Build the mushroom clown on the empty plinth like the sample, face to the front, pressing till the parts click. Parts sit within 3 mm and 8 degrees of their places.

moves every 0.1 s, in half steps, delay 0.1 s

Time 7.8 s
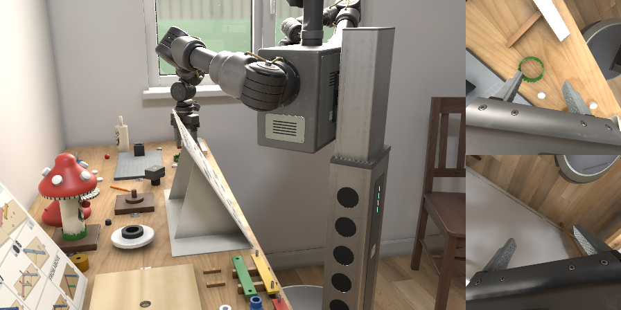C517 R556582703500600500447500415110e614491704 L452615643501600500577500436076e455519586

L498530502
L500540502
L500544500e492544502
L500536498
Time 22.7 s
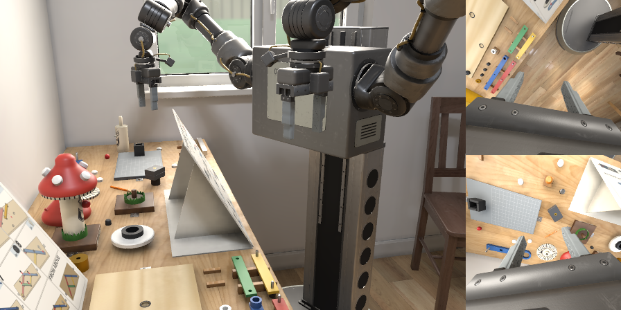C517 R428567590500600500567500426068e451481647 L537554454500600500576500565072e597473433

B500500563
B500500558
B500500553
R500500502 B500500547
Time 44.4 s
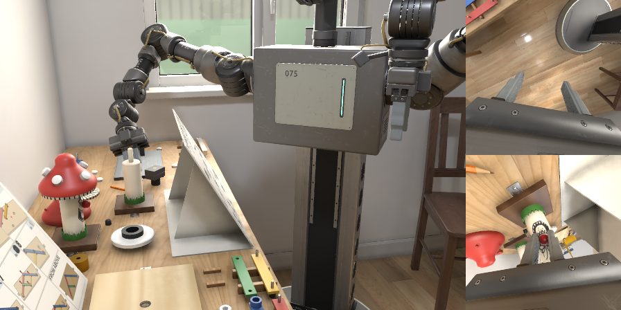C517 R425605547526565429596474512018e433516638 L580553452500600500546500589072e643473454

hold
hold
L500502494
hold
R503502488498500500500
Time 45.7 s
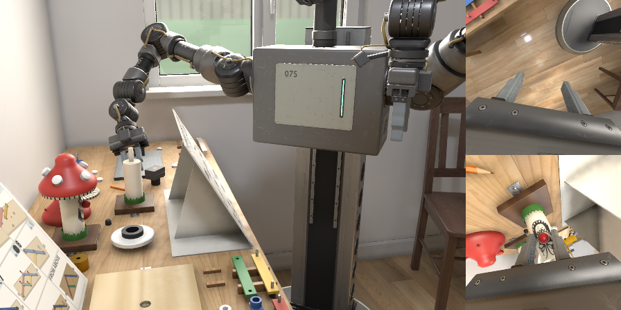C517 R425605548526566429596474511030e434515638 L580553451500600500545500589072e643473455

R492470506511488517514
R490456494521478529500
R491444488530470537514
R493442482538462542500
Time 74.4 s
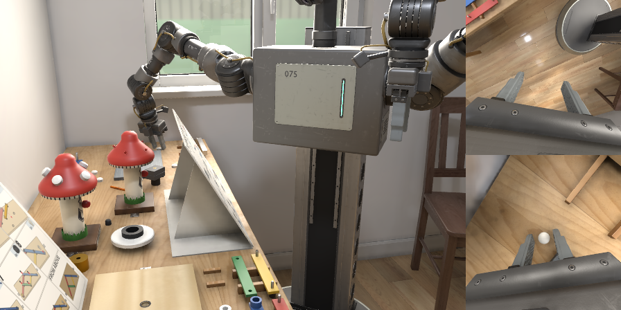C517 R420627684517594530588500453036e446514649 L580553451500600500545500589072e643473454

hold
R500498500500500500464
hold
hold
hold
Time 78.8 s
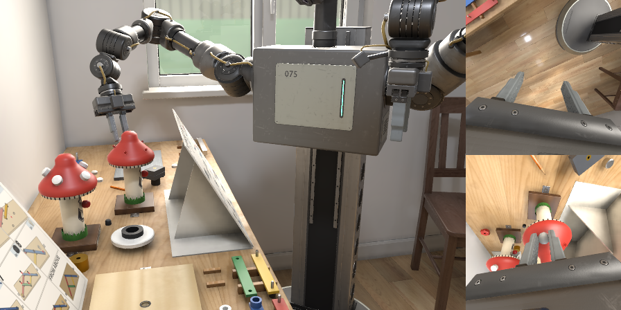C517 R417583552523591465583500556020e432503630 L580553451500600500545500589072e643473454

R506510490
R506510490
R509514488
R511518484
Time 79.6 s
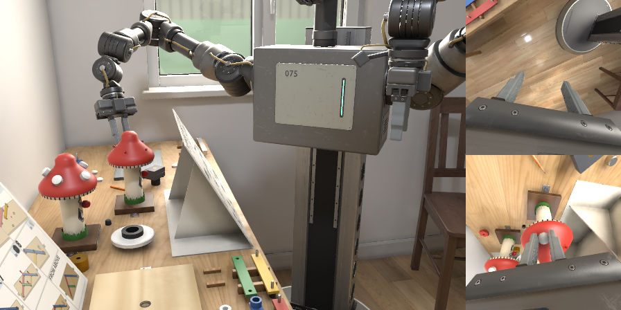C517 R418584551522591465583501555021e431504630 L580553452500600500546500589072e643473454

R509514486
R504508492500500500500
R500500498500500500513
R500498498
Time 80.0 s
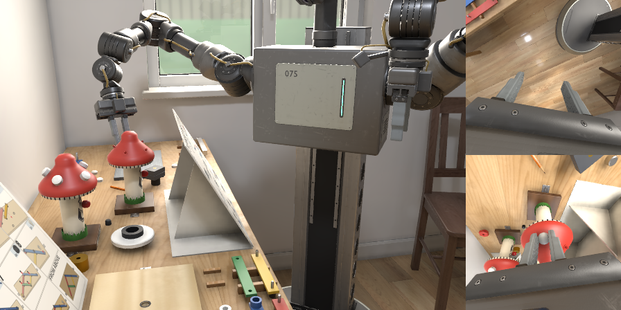C517 R418584551522591465583501555020e431504629 L580553451500600500545500589072e643473454

R500498500 L498500500
hold
L500500500
R496492506
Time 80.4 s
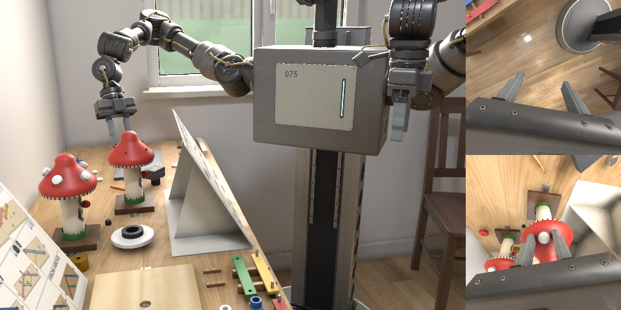C517 R418584550522591465583501556033e431504630 L580553451500600500545500589072e643473455

R491486512
R485492517500498506500
R479506523501492512500
R462526538505484522500
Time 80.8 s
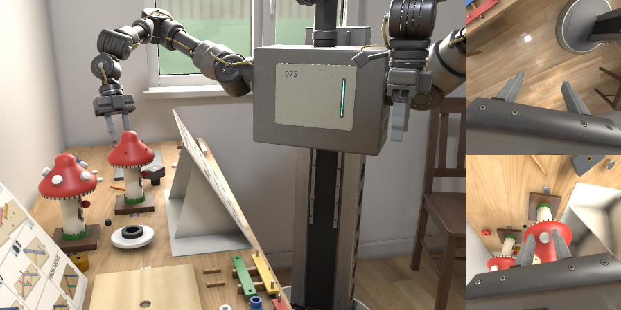C517 R416583553521591465583502556033e433502631 L580553451500600500545500589072e643473454

R443544555506478534503
R431556571510470547500
R424560578513462553500
R424558584519458557500
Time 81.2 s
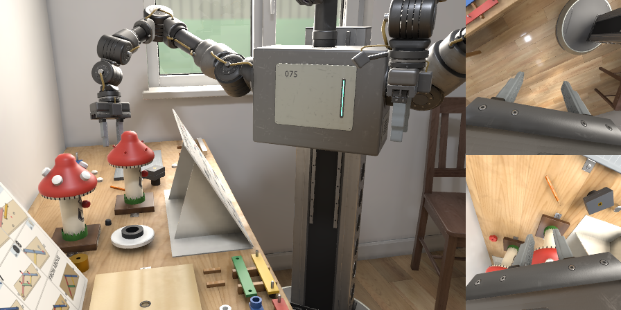C517 R405591564504596472570518569036e435500632 L580553451500600500545500589072e643473454

R426554589525458559500
R432550591529458559500
R439548593531458556500
R447546598534462552500
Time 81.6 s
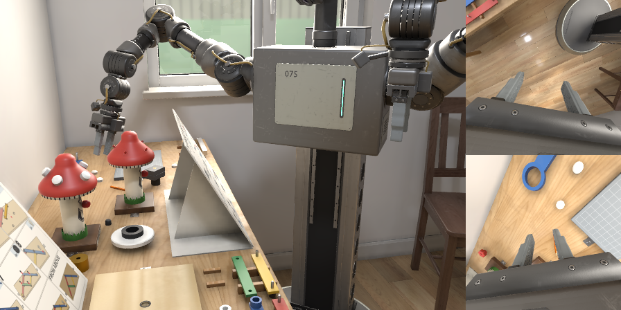C517 R391602580475595483540527588036e438501636 L580553451500600500545500589072e643473454

R457544596536466548500
R474538587532472540500
R487530571525480529500
R494520550517488519500
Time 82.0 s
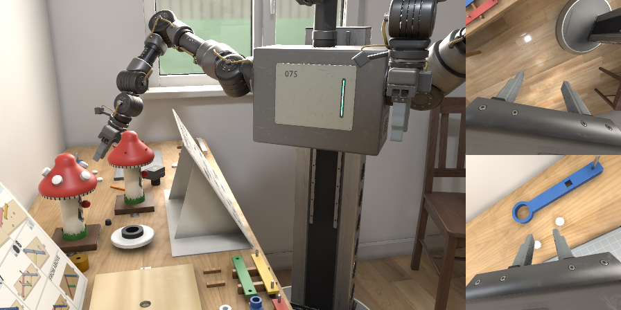C517 R381612601446584494506511599036e441506641 L580553451500600500545500589072e643473454

R499514528512494511500
R500508510
hold
R500500498500500502500
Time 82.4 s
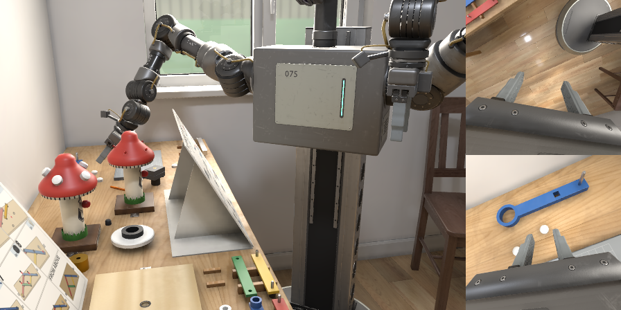C517 R380616610436577499497500600036e442509644 L580553451500600500545500589072e643473454

hold
hold
R492514500
R484528499e486528499
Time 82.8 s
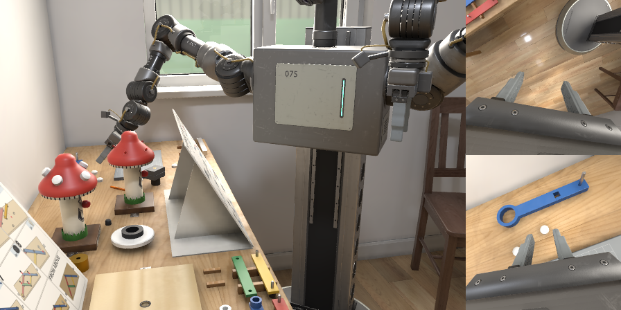C517 R380616610435576499497500600036e442509644 L580553451500600500545500589072e643473454

R474540499
R468542500
R474534501
R484522499
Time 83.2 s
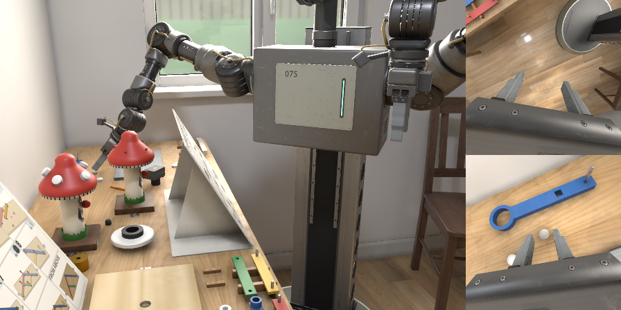C517 R374624610435576499497500600036e437516642 L580553451500600500545500589072e643473454

R492508500
R498502500498500500500
hold
R500500500500500500464
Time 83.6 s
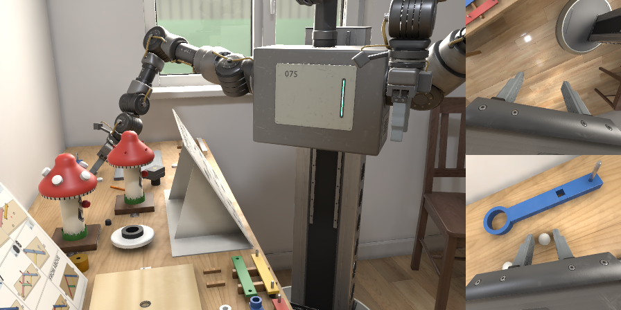C517 R372627610436576498497500600036e435518641 L580553451500600500545500589072e643473454

hold
hold
hold
hold
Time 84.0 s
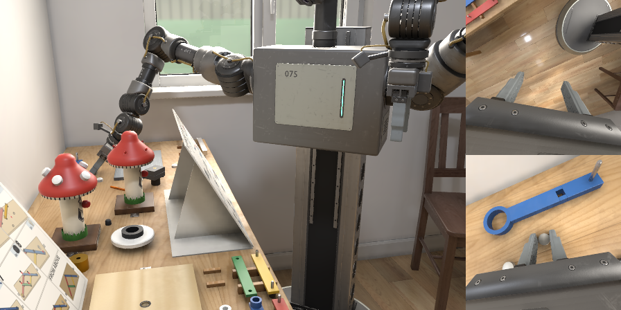C517 R372627610436576498497500600021e435518641 L580553451500600500545500589072e643473454

hold
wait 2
R500484500
R502466498502496498500
R511444488512486497500
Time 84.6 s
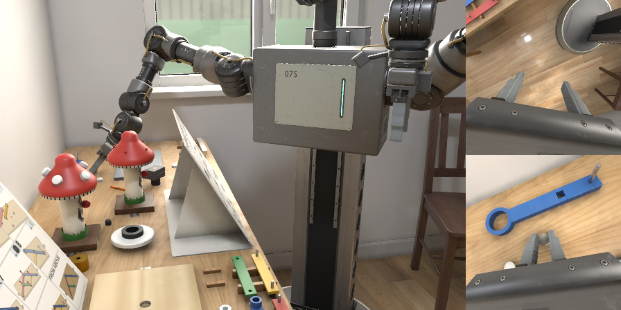C517 R372626610436576498497500600020e436518641 L580553451500600500545500589072e643473454

R519428473524474493500
R530416453535462490500
R539410440541452486500
R547412432545446484500
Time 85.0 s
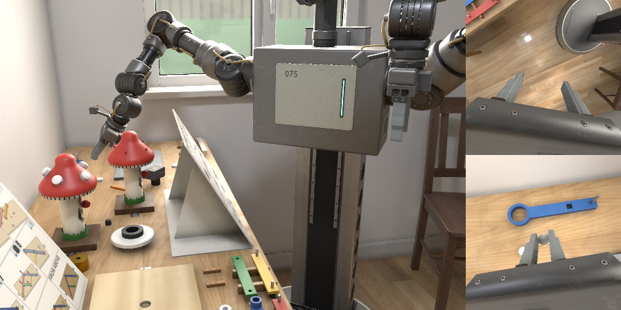C517 R376611604440580499479485597020e439506640 L580553451500600500545500589072e643473454

R552416426547440482500
R556420425547434478500
R558426425547430476500
R560432423543426476500
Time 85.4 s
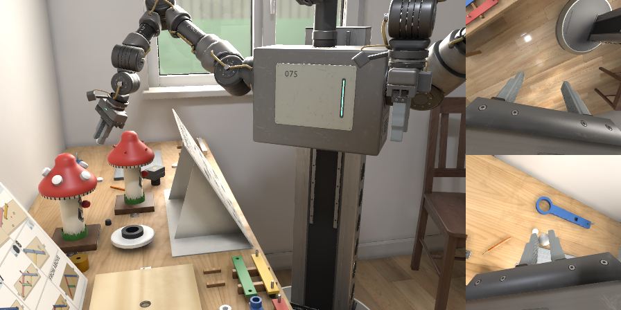C517 R388590587452587504433460562020e439490629 L580553451500600500545500589072e643473454

R560436423541426476500
R562438425539424474500
R566444423537424474500e499464442
R568448421533422472500e492478448
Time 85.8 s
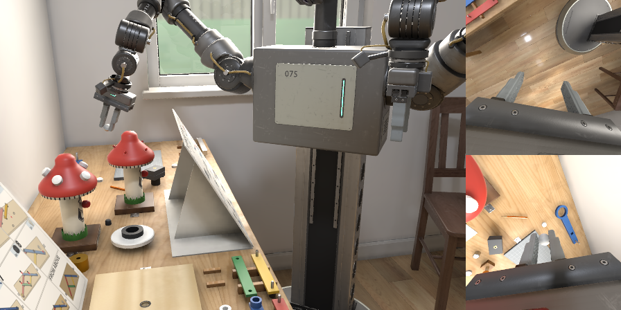C517 R401576571464593509407464503020e440477614 L580553451500600500545500589072e643473454

R568452421529422471500e491480443
R572456419527420469500e493476436
R578464418526420469500e493480428
R584474414522422467500e492484422
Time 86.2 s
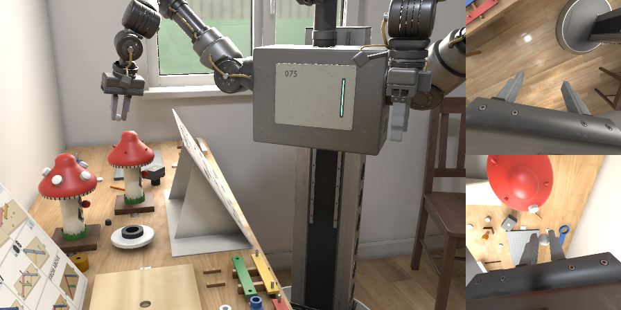C517 R417566554477596513418488444020e438471601 L580553451500600500545500589072e643473454

R586488414518424467500e486494417
R580510424513432471500e472514421
R569530439511440475500e470520424
R550548460507452478500e467528438
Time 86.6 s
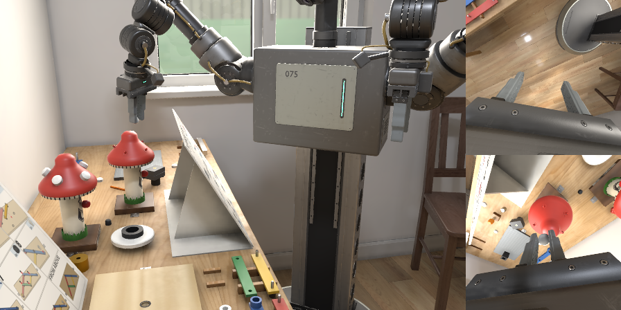C517 R434565537489598518458512410020e436470583 L580554451500600500545500589072e643473454

R533558478503464482500e456544456
R518550491501478486500e463542474
R506534498500488492500e479526487
R502516502e490512496
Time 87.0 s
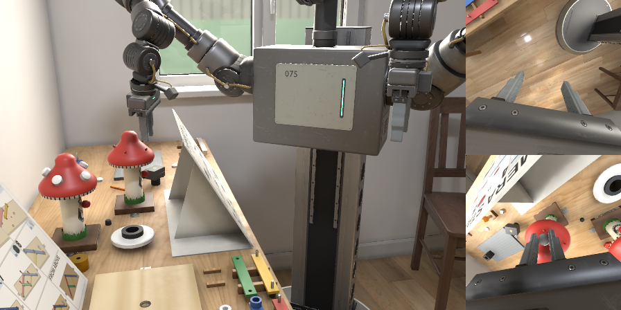C517 R440576533496598519482518403020e428477572 L580554451500600500545500589072e643473454

R502504502500498500500e496504500
hold
hold
R508512500
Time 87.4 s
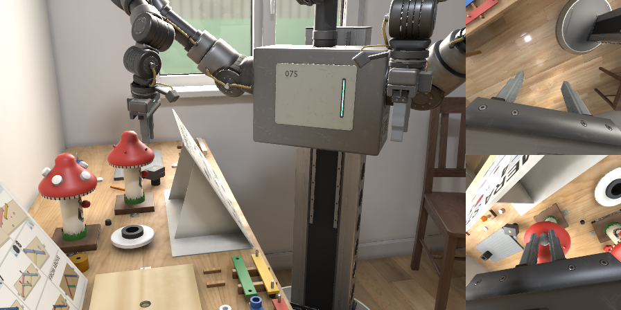C517 R440577533496598519484519403020e427478572 L580553451500600500545500589072e643473454

R514524503
R508526504
R498522504498500500500
R492518506
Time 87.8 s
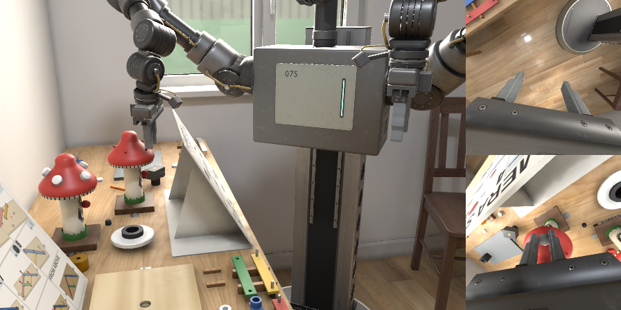C517 R442582533496598519484519403020e426480570 L580554451500600500545500589072e643473454

R490514506
R488510503
R490510504
R488514505
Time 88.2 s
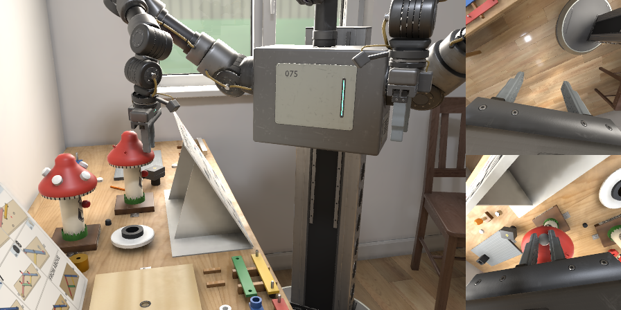C517 R440584534497598519484518403020e424482570 L580553451499600500545500589072e643473454

R484518507
hold
hold
hold
R492508502
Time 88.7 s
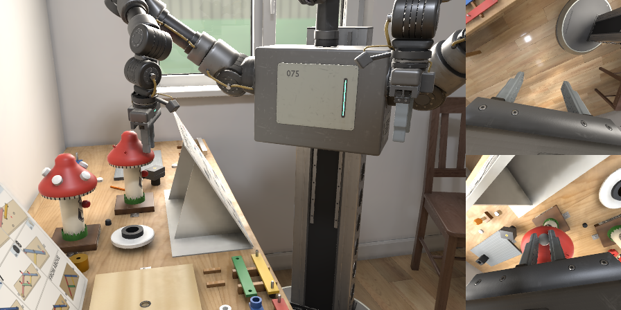C517 R440584534497598518484518403020e423483571 L581554451499600500545500589072e643473454

R498502500500500500513
R500500500
hold
hold
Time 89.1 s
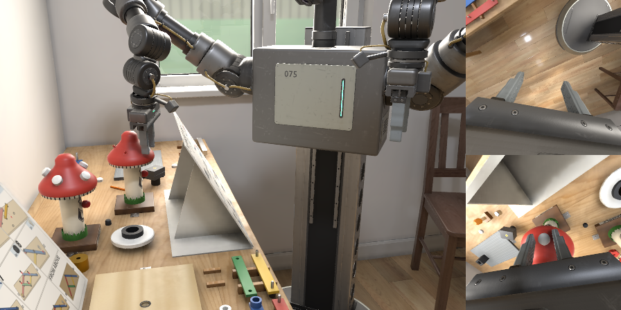C517 R440584534497598518484518403033e423483571 L579553451500600500546500589072e643473454

R504496496 L504500500
R506488494
R506476494
R498460494496500500500
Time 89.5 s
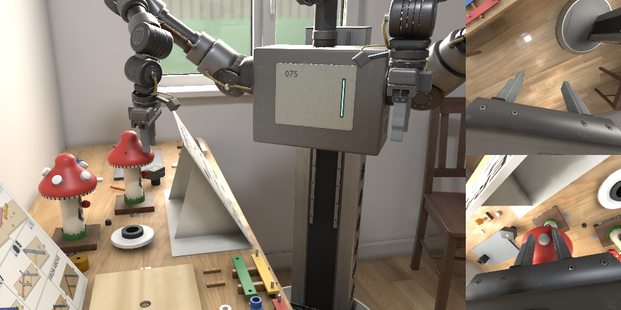C517 R441582533497598518484518403033e424482570 L580553451500600500545500589072e643473454

R484444493492500498500
R463422486488500497500
R441408477482500497500
R435414473482500497500e522484551 L498500500
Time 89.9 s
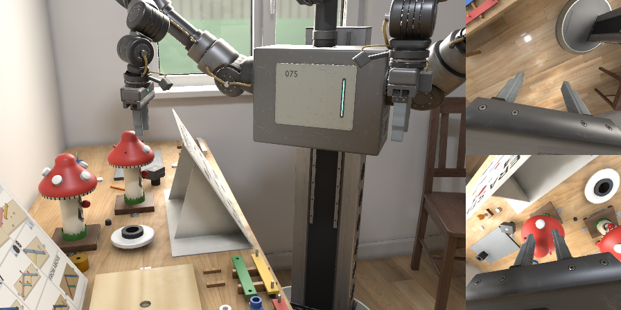C517 R435568531498599511484511402033e427478579 L580553451500600500545500589072e643473454

R437430473484500497500e525478529
R455452482490500500500e519480513
R472468491494500500500
R488484497
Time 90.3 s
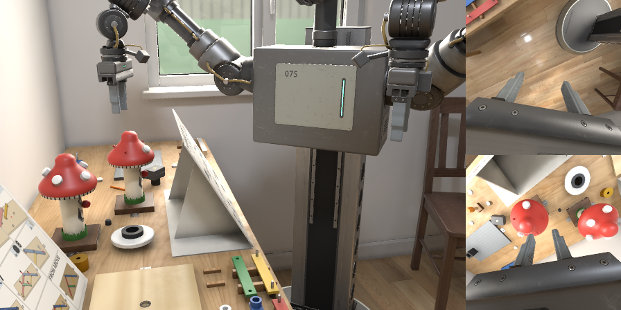C517 R424555526500600501485501401033e432474587 L580553451500600500545500589072e643473454

hold
hold
hold
hold
B500500497
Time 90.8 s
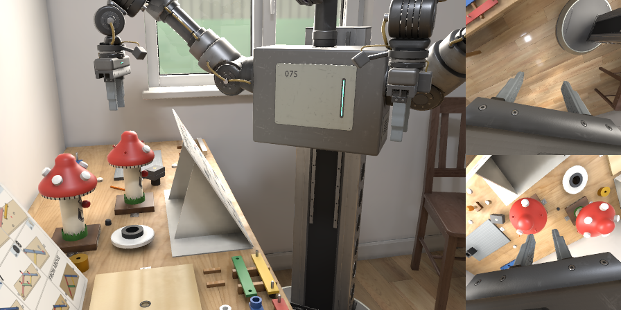C517 R423553526500600500485500401033e432473588 L580553451500600500545500589072e643473454

B500500490
B500500482
B500500475
R498500502 B500500468
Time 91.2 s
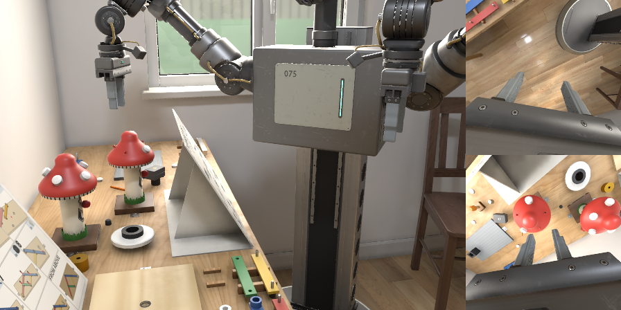C517 R422553531500600500481500402033e433473591 L576553450500600500549500587072e640473452

B500500461
R500500502 B500500455
L498500502 B500500449
B500500444
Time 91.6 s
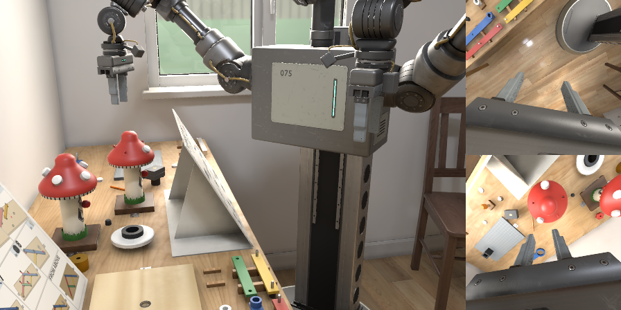C517 R419553549500600500469500405033e437473606 L562553450500600500559500581072e627473445

R500500502 B500500439
R500500502 B500500434
L500500500 B500500429
R500500502 B500500426
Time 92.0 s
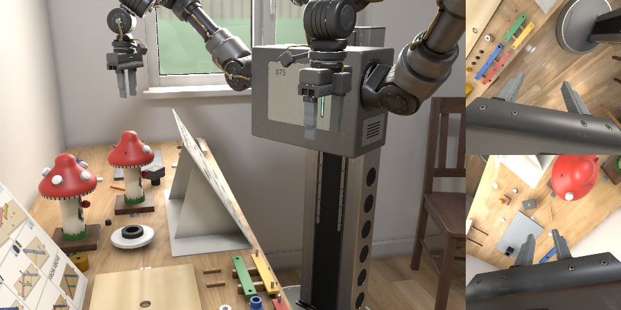C517 R419553578500600500452500413033e447474630 L540554453500600500573500568072e604473436

B500500423
B500500420
B500500418
B500500417
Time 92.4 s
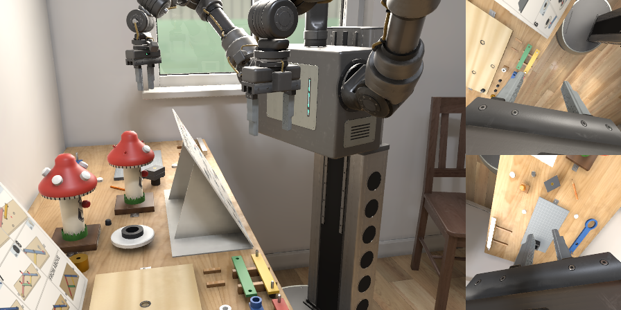C517 R427554613500600500432500427033e466474655 L515554463500600500587500549072e574473430

B500500417
B500500415
B500500417
B500500418
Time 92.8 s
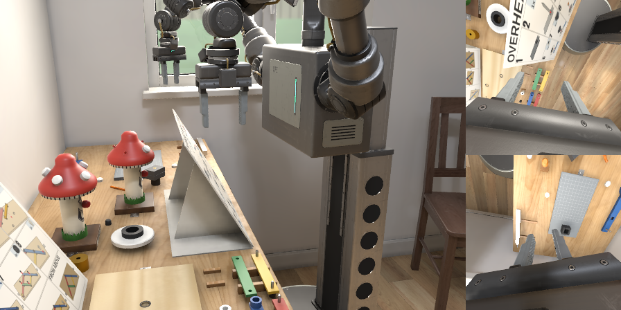C517 R444554646500600500416500446033e493474678 L492554479500600500597500525072e540473433

B500500420
B500500423
B500500425
B500500429
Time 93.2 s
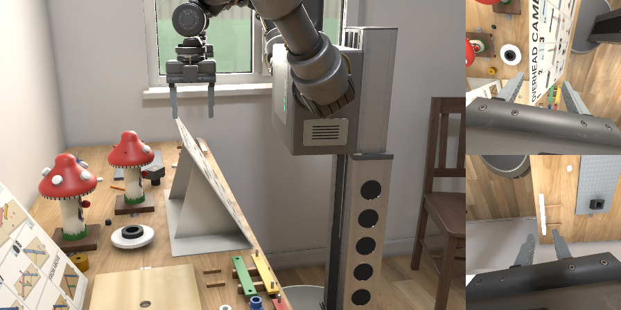C517 R465554670500600500406500465033e523474692 L476554497500600500600500504072e510473443

B500500433
B500500439
B500500443
B500500449
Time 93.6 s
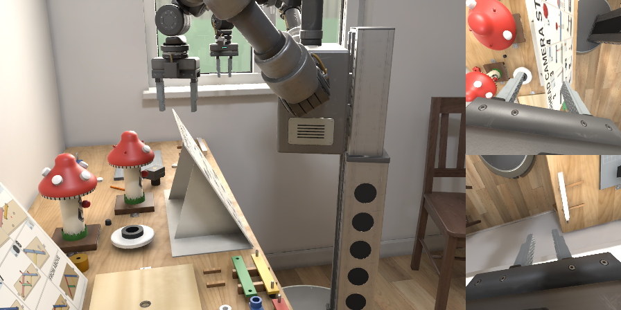C517 R492554690500600500401500487033e551474698 L463554519500600500598500481072e486473457

B500500455
R498500498 B500500462
L500500498 B500500468
B500500474
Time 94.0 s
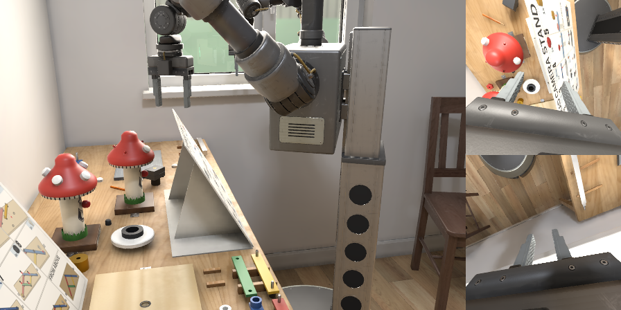C517 R509554699500600500400500500033e570474699 L458554533500600500595500469072e473473470

B500500482
R498500498 L500500498 B500500490
hold
hold
